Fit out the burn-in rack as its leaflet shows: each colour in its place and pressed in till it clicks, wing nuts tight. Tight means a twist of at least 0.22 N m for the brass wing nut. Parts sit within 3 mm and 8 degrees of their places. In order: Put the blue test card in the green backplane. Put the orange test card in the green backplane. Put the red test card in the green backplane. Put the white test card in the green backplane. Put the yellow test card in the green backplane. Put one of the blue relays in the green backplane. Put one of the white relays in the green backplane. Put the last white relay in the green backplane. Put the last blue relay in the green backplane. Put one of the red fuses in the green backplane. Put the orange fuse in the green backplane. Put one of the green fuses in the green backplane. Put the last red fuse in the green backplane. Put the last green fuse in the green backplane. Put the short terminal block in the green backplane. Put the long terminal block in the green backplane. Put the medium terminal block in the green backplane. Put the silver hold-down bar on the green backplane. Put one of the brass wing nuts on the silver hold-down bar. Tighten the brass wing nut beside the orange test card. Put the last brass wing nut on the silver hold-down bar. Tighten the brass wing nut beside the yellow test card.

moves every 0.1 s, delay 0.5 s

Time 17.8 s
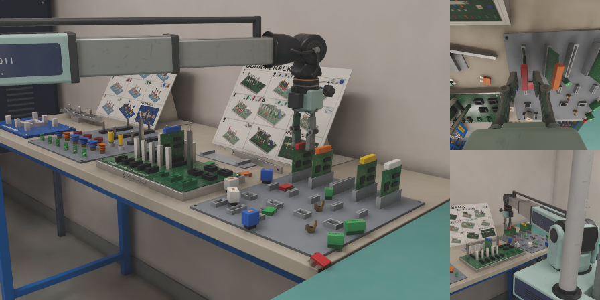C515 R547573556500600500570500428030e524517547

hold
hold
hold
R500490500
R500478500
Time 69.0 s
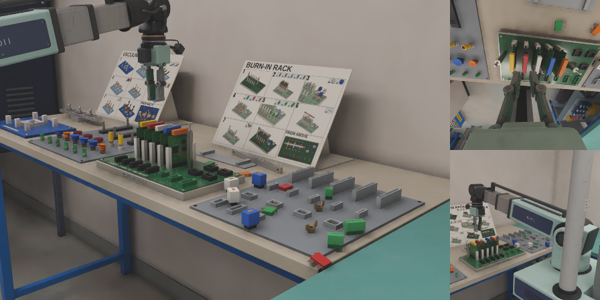C515 R456549590501600500585499447018e439496573

R551511459499468499500
R551511460500469499500
R551510460500469499500
R551511460500469499500
R550512460499468499500
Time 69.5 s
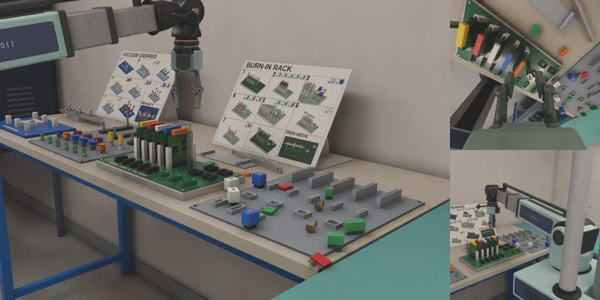C515 R479553572501600500600499493040e459500558

R549513461499469499500
R545520465499472499500
R538528469499476500500
R528538478500483500500
R518542486500489499500
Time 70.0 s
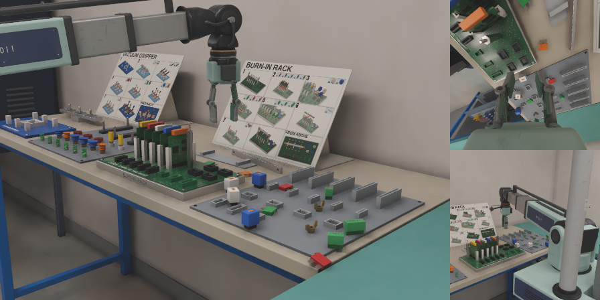C515 R503558554501600501591499541040e480504542

R509540493500494499500
R503532497
R500519499
hold
hold
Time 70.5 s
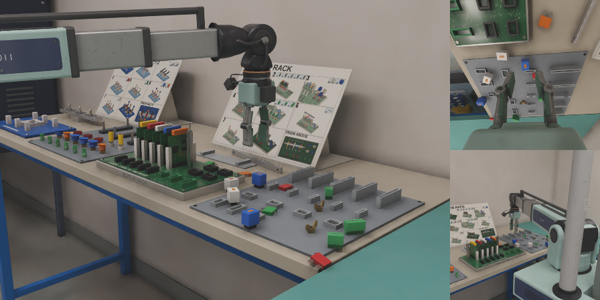C515 R519572541501600501572499569040e494515532

hold
R500509501500501500500
R500518500499502500500
R500523500
R500521500
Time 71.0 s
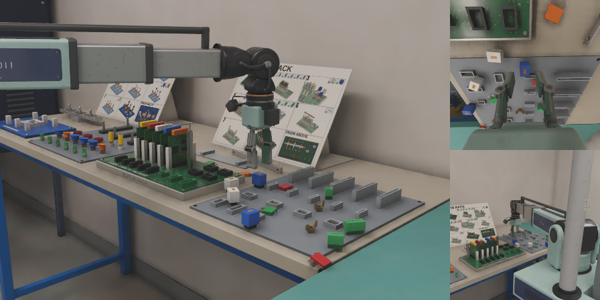C515 R519580540502600501570498571040e495523532

R500513500
hold
hold
hold
R500500500500500500460
hold
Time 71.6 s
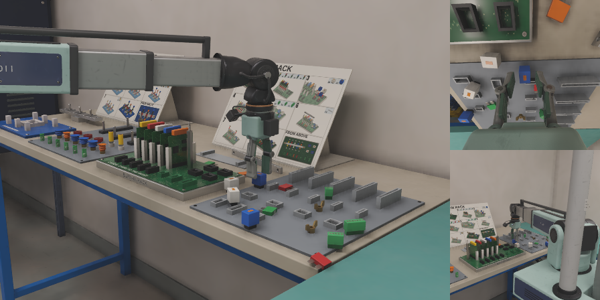C515 R519588540502600500571499570040e495530532

hold
hold
hold
hold
hold
hold
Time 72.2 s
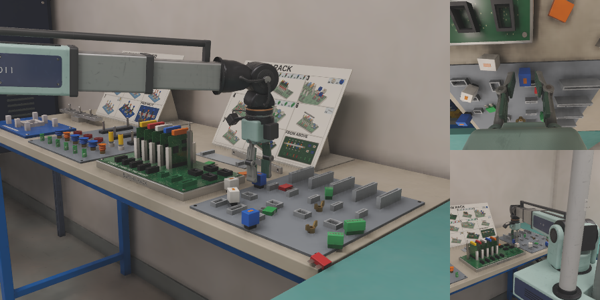C515 R519589540502600500571499570022e495530532

R499490500
R497480501
R487469502
R474467504
R458476505501500501500
R447488507
R444498507
R447502507
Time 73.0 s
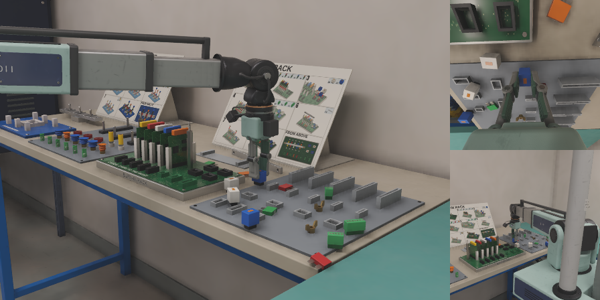C515 R519584541502600500571499570021e493525532

R461508505500501501500
R476513503
R490511502
R497506501
hold
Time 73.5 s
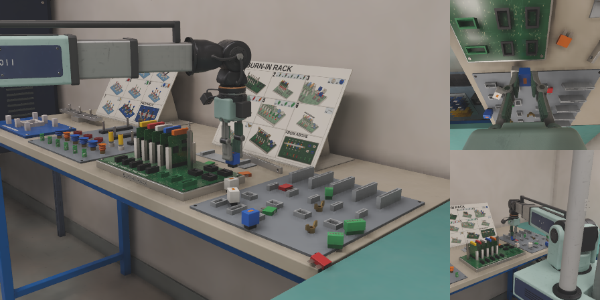C515 R498576543501600500571499570021e472520533

hold
hold
R500501499501500500500
R500502499
R499504499502500500500
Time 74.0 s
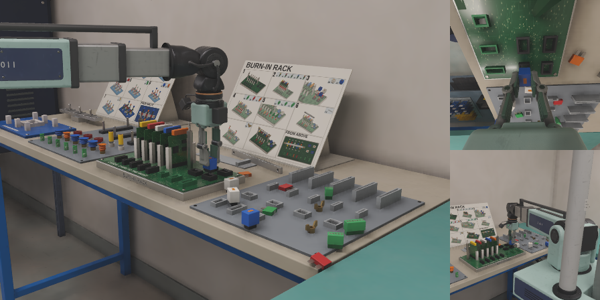C515 R490580545500600501572499569021e467523534

R499505499
R500508499
R500510500
R500512500
R500513501
R500512501
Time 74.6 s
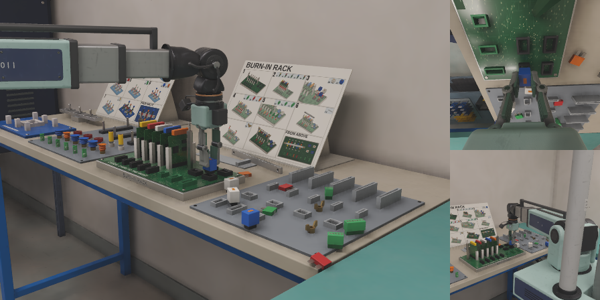C515 R490581544500600502572498569021e467524533

hold
hold
R500503500
R500499500
R500498500
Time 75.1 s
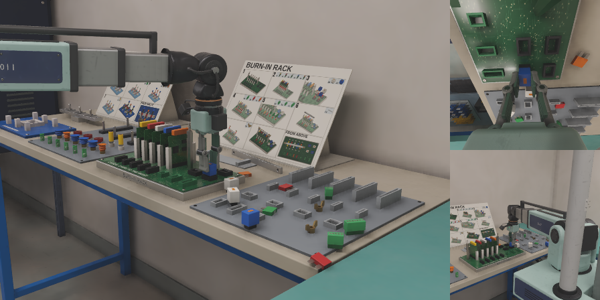C515 R489584544501600502572498569021e467526533

hold
hold
R500498500500500500510
R500498500500500500507
hold
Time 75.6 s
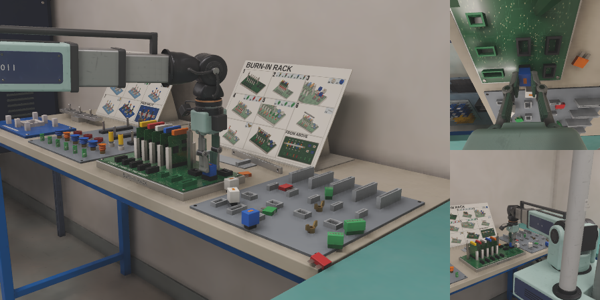C515 R490584544500600502572498569021e467526533

hold
R500496500
R500488500
R504481497500501499500
R512479492499502500500
R522487486499504500500
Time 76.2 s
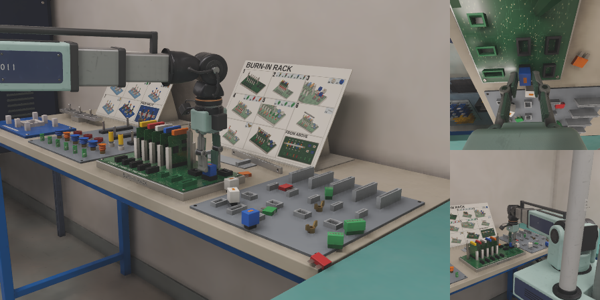C515 R489583544500600502572498569028e467525532

R529502482499506500500
R529514481498507500518
R524516484498506500500
R516511490
hold
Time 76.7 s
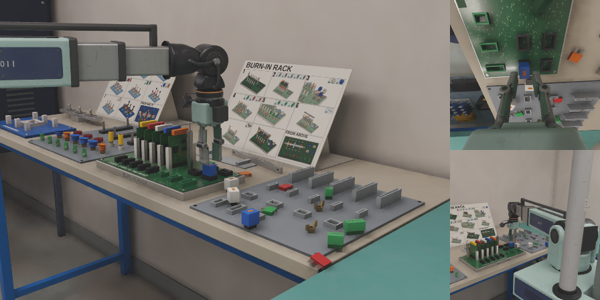C515 R492577542501600502573498568028e470519531

R502502498
hold
hold
hold
hold
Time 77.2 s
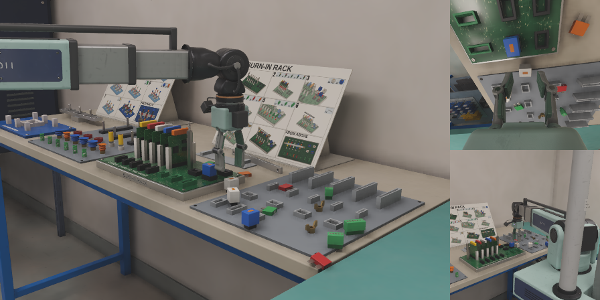C515 R503581536501600500578500562046e479524527

R500509500500501500500
R499518500
R499523500
R500521500
R500514500
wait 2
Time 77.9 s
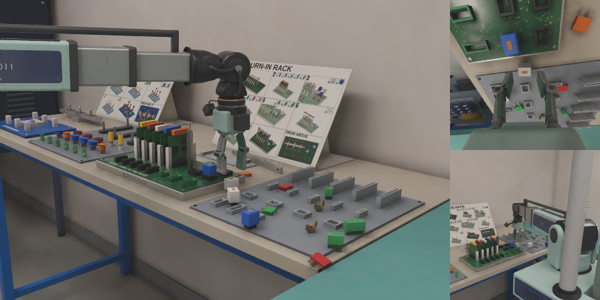C515 R503584535501600500579500561046e479526527

hold
R500500500500500500460
R500500500500500500460
R500500500500500500460
R500500500500500500462
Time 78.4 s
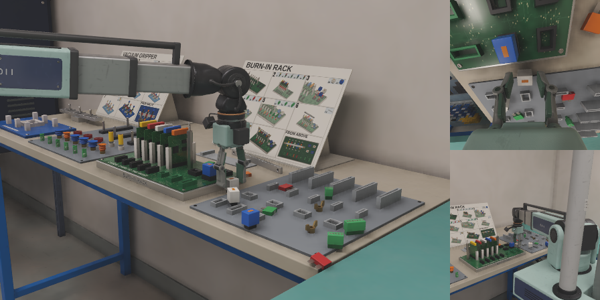C515 R503590535501600500579500561046e479531527

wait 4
R500489500500501500500
R499477502500505500500
R498467509500520500500
R496465516500536500500
R496471522500549500500
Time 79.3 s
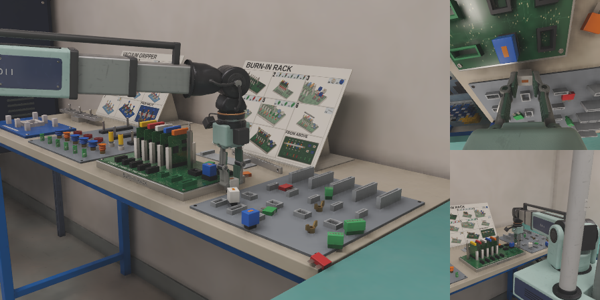C515 R503590535501600500579500561027e479531527

R495480524501555500500
R495487526501558500500
R495493525501558500500
R495499524500556500500
R496506522500551500500
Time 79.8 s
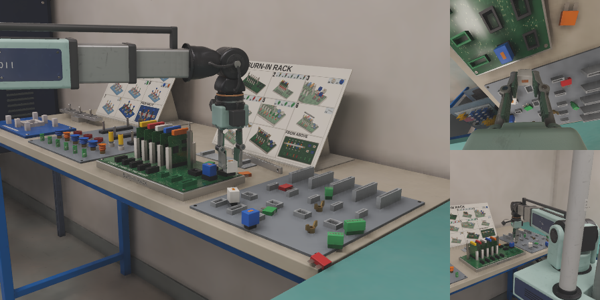C515 R502577540501600499596499528027e478520531

R497514516500537500500
R498519509501521500500
R499516503501509500500
R500508501
hold
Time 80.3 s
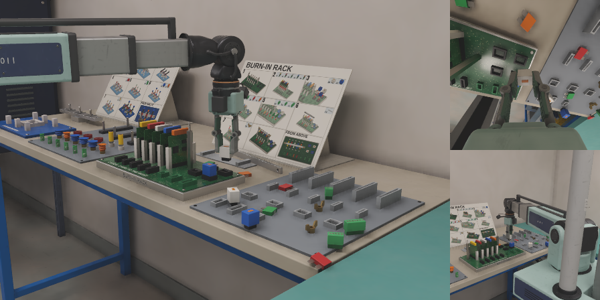C515 R499575551501600499583499444027e476518541

hold
hold
R500501500500501499500
R500503499500502499500
R500504499500502499500
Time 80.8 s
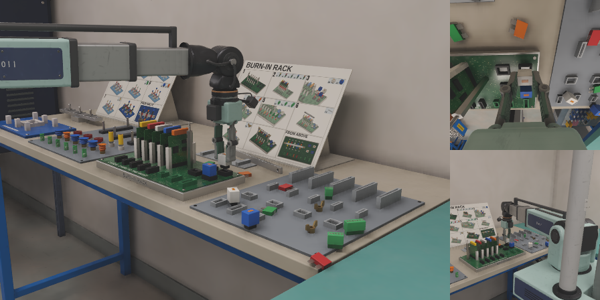C515 R499580554501600500570499429027e476523543

R500506499
R500508500500501499500
R500510500
R500511500
R500513500
R501512500
hold
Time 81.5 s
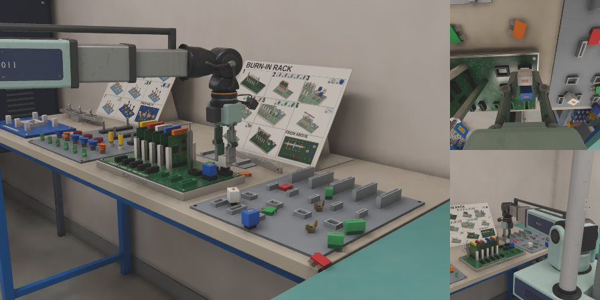C515 R499582553502600500569499428027e475524542

hold
R500503501
R500499501
R500498500
hold
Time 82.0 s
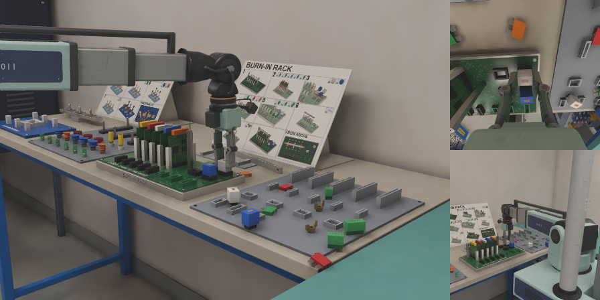C515 R499584553502600500568498427027e475526542

hold
R500498500500500500510
R500498500500500500507
hold
hold
R500495500
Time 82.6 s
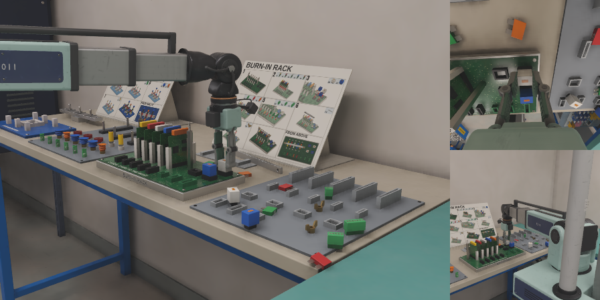C515 R499584553502600500568498427027e475526542

R500486500
R501478494500502500500
R502474482501507499500
R504480466502513499500
R505493453502518498500
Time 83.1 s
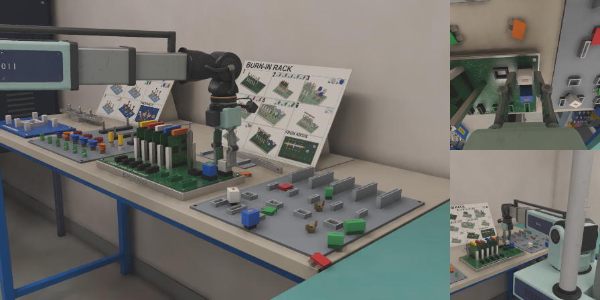C515 R499583553502600500568498427034e475525542

R506506445503521498512
R507511442503522498500
R506512442503521498500
R506511445503520498500
R505509452502518499500
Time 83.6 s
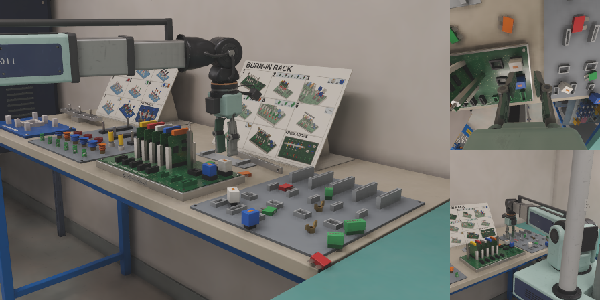C515 R500574543504600501558499418034e475518533

R505507463502514499500
R503505476501509500500
hold
R500501496
hold
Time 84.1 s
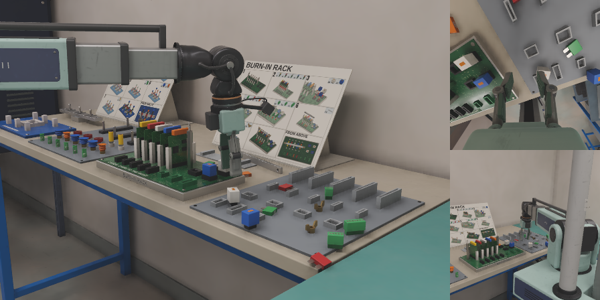C515 R503579518507600505529502404046e474522509

R500500500
hold
R500505500499500499500
R500513500497499498500
R500520499497499497500
R500522499
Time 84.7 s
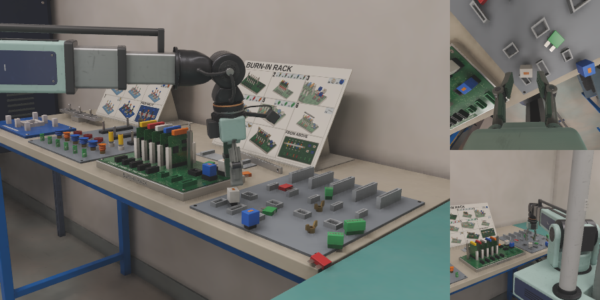C515 R504581512508600505521503402046e475523504

R500517499499500499500
hold
R500503500
hold
R500500500500500500460
R500500500500500500460
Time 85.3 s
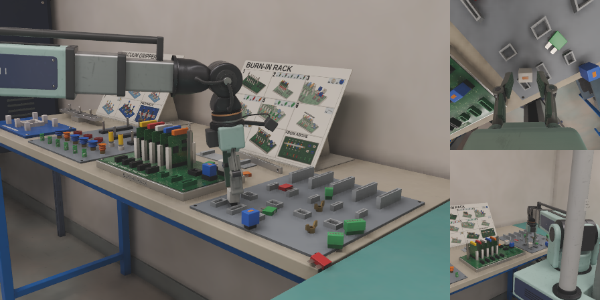C515 R504587511510599502522500402046e473529505

R500500500500500500460
R500500500500500500462
hold
hold
hold
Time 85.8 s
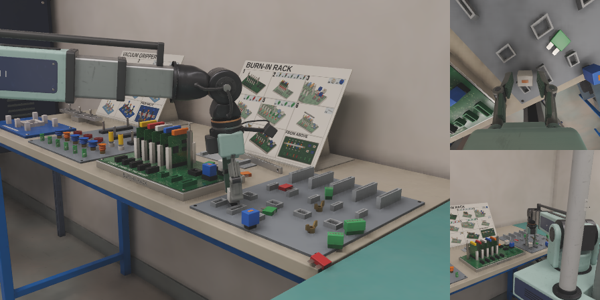C515 R504589511511599502522499402038e473530505

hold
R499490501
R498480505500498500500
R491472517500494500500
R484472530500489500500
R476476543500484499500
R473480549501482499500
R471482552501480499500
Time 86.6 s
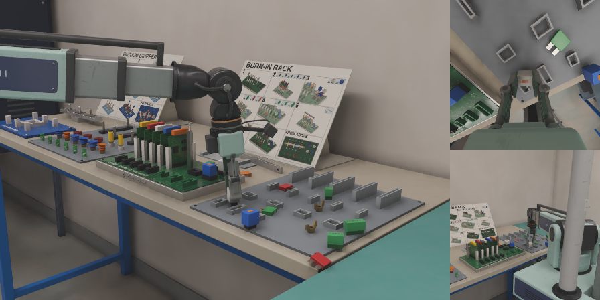C515 R503587512510599502522499402027e473527506

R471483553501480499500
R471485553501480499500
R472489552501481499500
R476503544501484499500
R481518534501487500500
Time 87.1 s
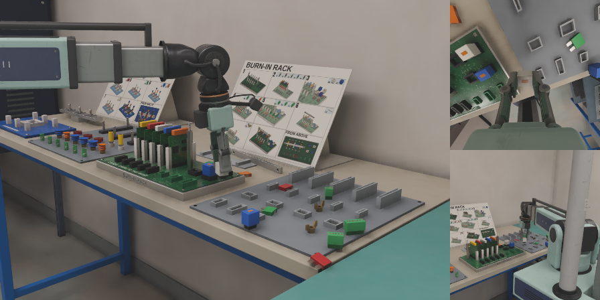C515 R495576528511599504542499409028e464518519

R488527520501492500500
R495526509
R498517502
R500508500
R500502500
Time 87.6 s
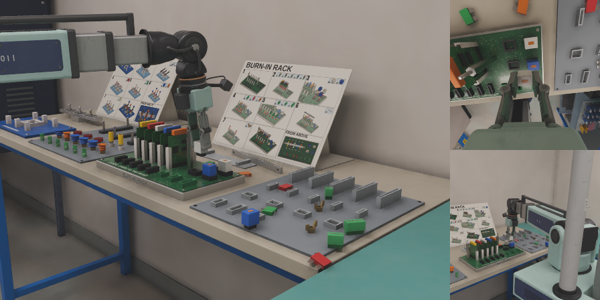C515 R482572550511599508566498425027e453517535

hold
hold
R500501500
R501502499
R501504499
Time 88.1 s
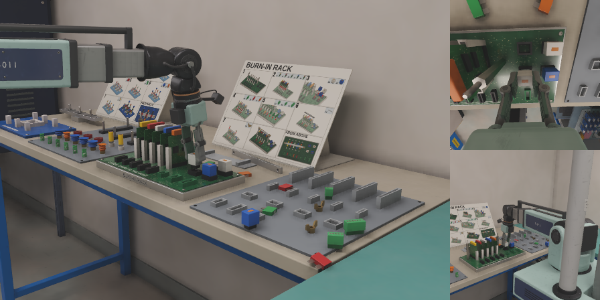C515 R480581554511599509570499428027e452523537

R501505499
R500507500
R500509500
R501512500501500499500
R501514500
hold
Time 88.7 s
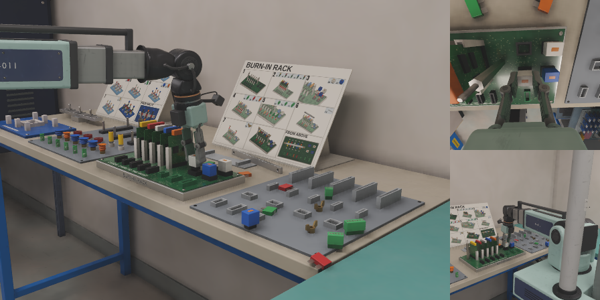C515 R481582554511599509570499428027e453524536

hold
hold
R501503500
R501499500
R501498500
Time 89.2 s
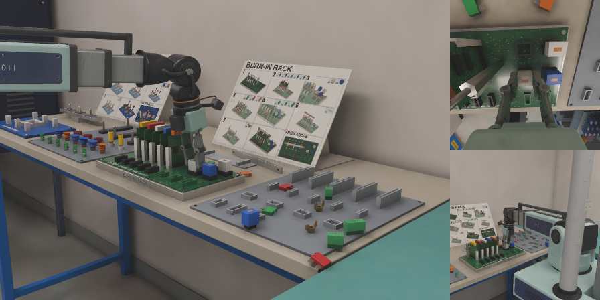C515 R480584554512599510569499428027e452527536

hold
hold
R501498500500500500510
R501498500500500500507
hold
hold
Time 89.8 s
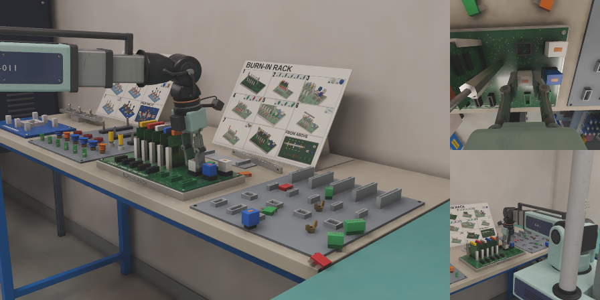C515 R480584554511599510570499428027e452526536

R499498500
R499488500
R500476498
R504463490499501500500
R510458478499501501500
R517468461499502502500
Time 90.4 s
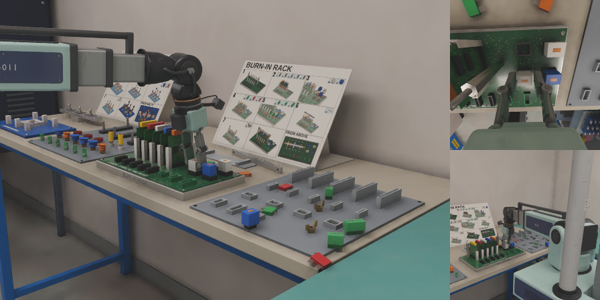C515 R481584554511599510569499428034e453526536

R523485447498502502506
R526499438497503502500
R527504436497503503500
R527505436497503503500
R527505436497503503500
